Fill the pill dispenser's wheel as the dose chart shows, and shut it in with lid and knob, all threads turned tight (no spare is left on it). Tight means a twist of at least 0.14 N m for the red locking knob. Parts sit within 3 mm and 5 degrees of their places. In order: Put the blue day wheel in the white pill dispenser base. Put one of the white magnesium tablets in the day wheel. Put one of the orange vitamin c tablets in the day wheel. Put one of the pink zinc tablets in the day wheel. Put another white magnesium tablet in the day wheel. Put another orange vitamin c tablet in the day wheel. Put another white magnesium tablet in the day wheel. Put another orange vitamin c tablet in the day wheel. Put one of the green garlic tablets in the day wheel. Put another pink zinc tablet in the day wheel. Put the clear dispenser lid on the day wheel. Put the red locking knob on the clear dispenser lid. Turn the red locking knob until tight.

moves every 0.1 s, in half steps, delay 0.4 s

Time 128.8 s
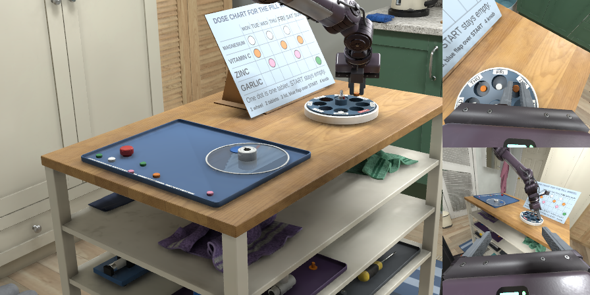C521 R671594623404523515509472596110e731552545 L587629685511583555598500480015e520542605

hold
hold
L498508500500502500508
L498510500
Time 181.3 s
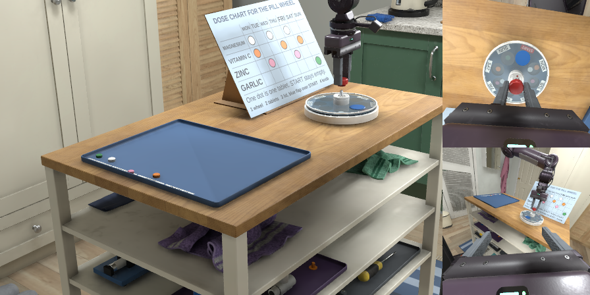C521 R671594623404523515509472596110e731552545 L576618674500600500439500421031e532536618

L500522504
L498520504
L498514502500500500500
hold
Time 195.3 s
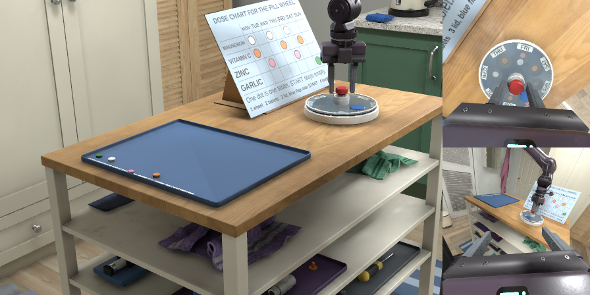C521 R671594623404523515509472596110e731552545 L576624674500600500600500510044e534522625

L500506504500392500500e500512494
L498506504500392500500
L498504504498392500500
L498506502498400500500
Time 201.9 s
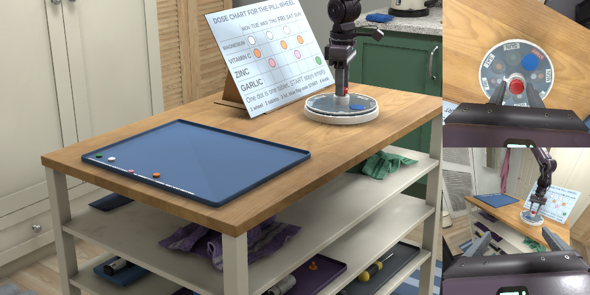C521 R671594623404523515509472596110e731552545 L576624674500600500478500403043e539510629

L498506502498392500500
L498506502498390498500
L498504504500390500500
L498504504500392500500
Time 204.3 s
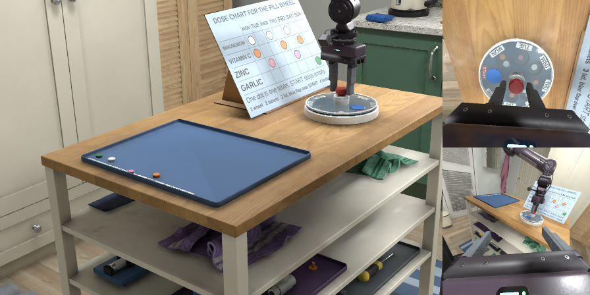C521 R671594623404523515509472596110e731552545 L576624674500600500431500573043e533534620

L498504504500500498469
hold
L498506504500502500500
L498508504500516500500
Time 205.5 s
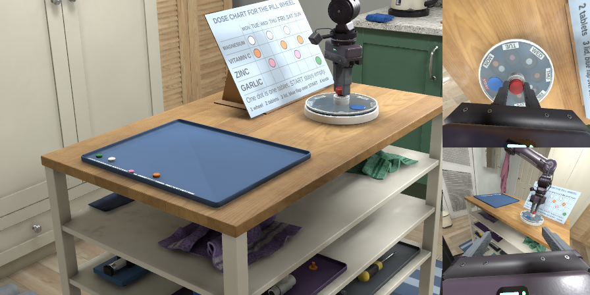C521 R671594623404523515509472596110e731552545 L576625674500600500479500598031e534531621

L498512504500598500500
L498512506500596500500
L498512506500596500500
L498512506500598500500
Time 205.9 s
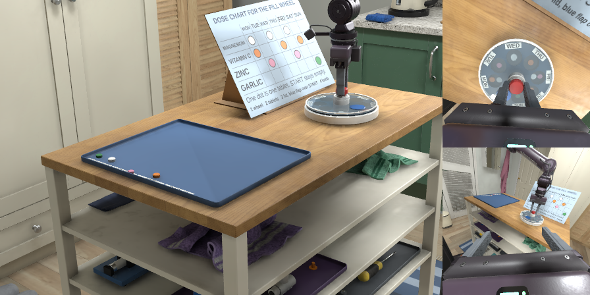C521 R671594623404523515509472596110e731552545 L576625674500600500541500591031e534529622

L498512506500598500500
L498512506500598500500
L498510506500596500500
L500510506500596500500
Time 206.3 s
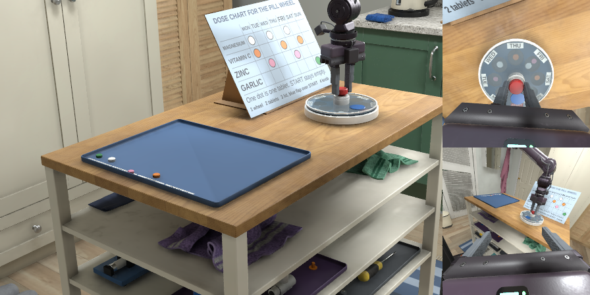C521 R671594623404523515509472596110e731552546 L576625674500600500595500532031e535523625

L500510506500598500500
L500510506500598500500e508468510
L500510506500596500500e511470512
L500510506500588500500e508474508
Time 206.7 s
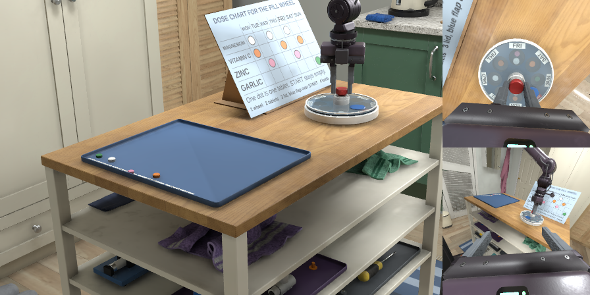C521 R671594623404523515509472596110e731552546 L576625674500600500592500461031e535519626

L500510506500578498500e508474508
L500510506500562498500
L500510504502546500500
L496510504502540500500
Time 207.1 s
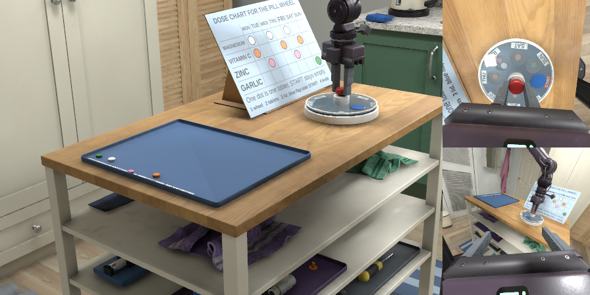C521 R671594623404523515509472596110e731552545 L576625674500600500545500410031e537514628

L496510504500538500500
L496510504500538500500
L496510504500536500500
L496510506500524500500
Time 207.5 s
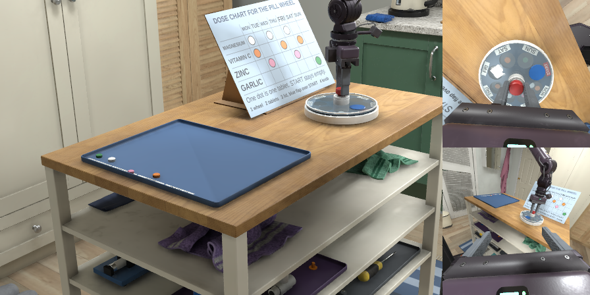C521 R671594623404523515509472596110e731552545 L576625674500600500507500400030e538511629

hold
hold
L496510506500502502525
hold
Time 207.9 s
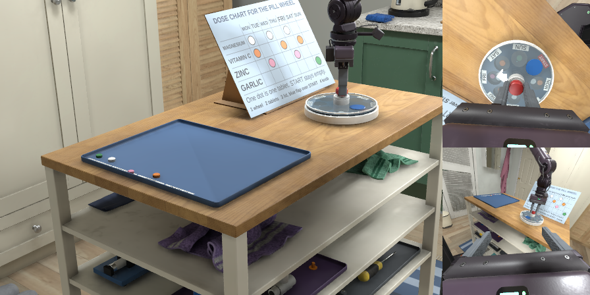C521 R671594623404523515509472596110e731552545 L576625674501600500484500401030e539510630

L496510506500500500500
hold
hold
hold
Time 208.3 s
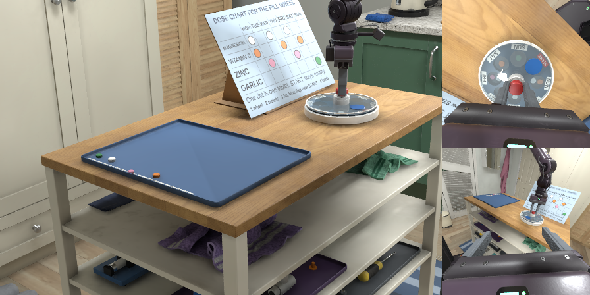C521 R671594623404523515509472596110e731552545 L576625674500600500484500401030e540510630

hold
hold
L498500502
L498486502
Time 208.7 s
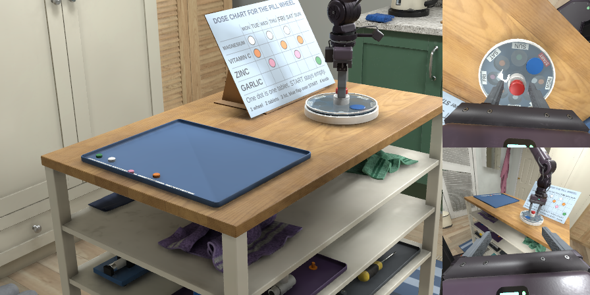C521 R671594624404523515509472596110e731552545 L576626675500600500484500401055e540510630

L498468504
L494444502500496500500
L490430496502490498500
L482438491508478496500
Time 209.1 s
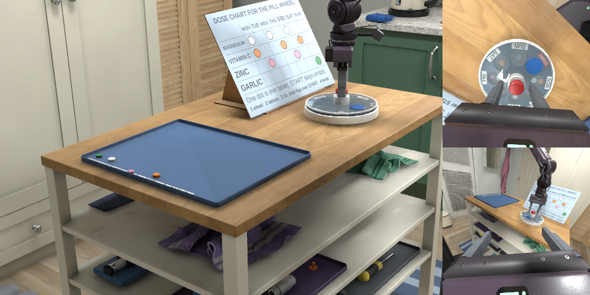C521 R671594623404523515509472596110e731552545 L576624674500600500484500401055e539509630

L473454485510466494500
L467470484512460491500
L467482484512458489500
L467490482511456487500
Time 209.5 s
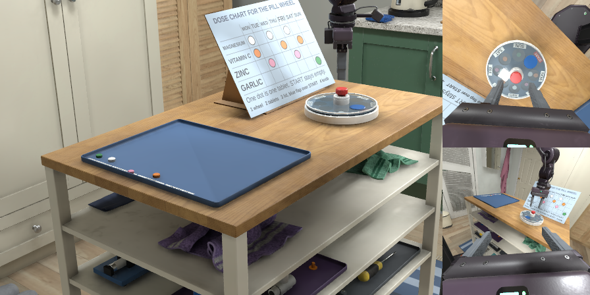C521 R671594623404523515509472596110e731552545 L574610673501600504492504400055e530501626

L469490481513456485500
L467490482511458485500
L467490482509460484500
L471492483509464486500
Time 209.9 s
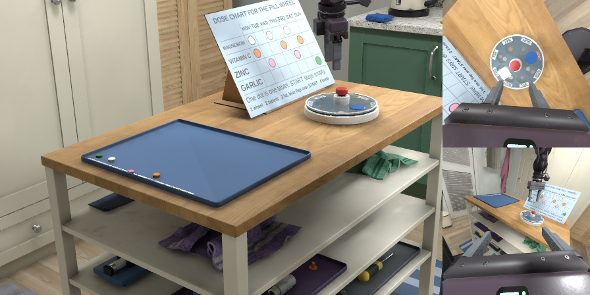C521 R671594623404523515509472596110e731552545 L568604669505599513520512403055e518499619

L477494487507472488500
L488498495504484494500
hold
L498506504
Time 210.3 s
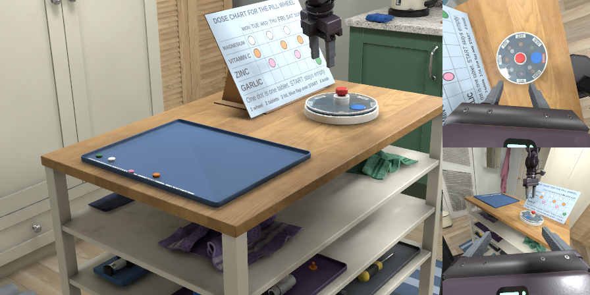C521 R671594623404523515509472596110e731552545 L561600664511596526554516417055e503500603

hold
hold
hold
hold
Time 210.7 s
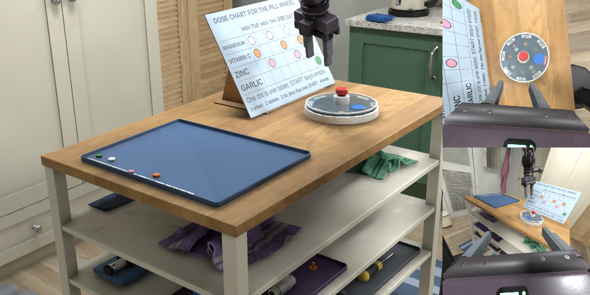C521 R671594623404523515509472596110e731552546 L559600663512595528560516422055e501501600

hold
hold
hold
hold
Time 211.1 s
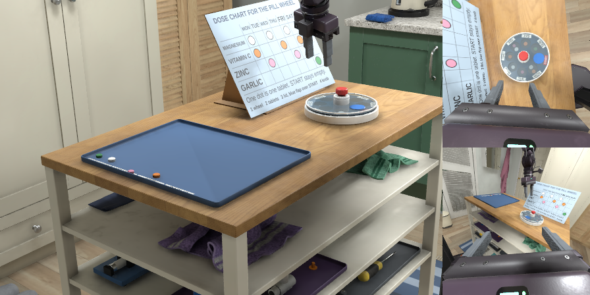C521 R671594623404523515509472596110e731552545 L559600663512595528560516422055e501501600

hold
hold
hold
hold
hold
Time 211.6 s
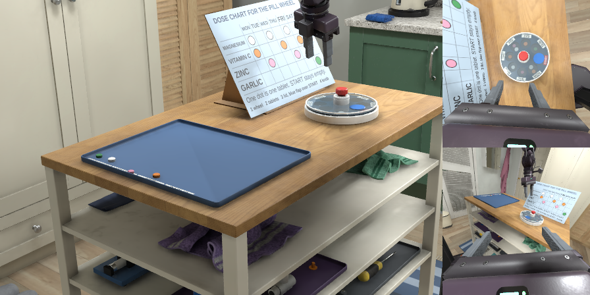C521 R671594623404523515509472596110e731552545 L559600663512595528560516422055e501501600

hold
hold
hold
hold
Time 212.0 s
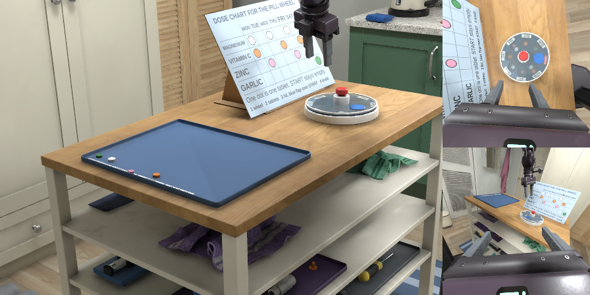C521 R671594623404523515509472596110e731552545 L559600663512595528560516422055e501501600

done
